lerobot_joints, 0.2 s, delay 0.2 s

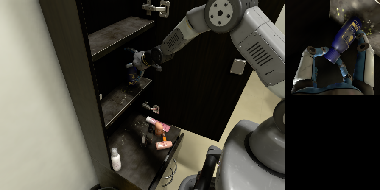R joints 18 50 90 0 -16 -89, 610 -193 431, 79 -26 -56, 31 95 1, 28, tips 0 -22 122, 76 0 122, 0 19 121, -75 0 121. Torso joints 168. Camera 187 410 854, 40 -66 -64, -85 -52 1
{"j1.pos": 18.2, "j2.pos": 50.0, "j3.pos": 90.3, "j4.pos": -0.2, "j5.pos": -16.1, "j6.pos": -89.4, "grip.pos": 22, "thumb_x.pos": 0.0, "thumb_y.pos": -22.3, "thumb_z.pos": 121.9, "index_x.pos": 75.7, "index_y.pos": 0.0, "index_z.pos": 121.6, "middle_x.pos": 0.0, "middle_y.pos": 18.9, "middle_z.pos": 121.4, "ring_x.pos": -75.4, "ring_y.pos": 0.0, "ring_z.pos": 121.4, "t1.pos": 167.9}

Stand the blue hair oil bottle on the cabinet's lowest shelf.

{"j1.pos": 18.1, "j2.pos": 51.2, "j3.pos": 90.1, "j4.pos": -0.1, "j5.pos": -17.2, "j6.pos": -89.5, "grip.pos": 10, "thumb_x.pos": 0.0, "thumb_y.pos": -10.2, "thumb_z.pos": 116.0, "index_x.pos": 75.7, "index_y.pos": 0.0, "index_z.pos": 121.5, "middle_x.pos": 0.0, "middle_y.pos": 1.0, "middle_z.pos": 112.5, "ring_x.pos": -75.1, "ring_y.pos": 0.0, "ring_z.pos": 121.6, "t1.pos": 167.9}
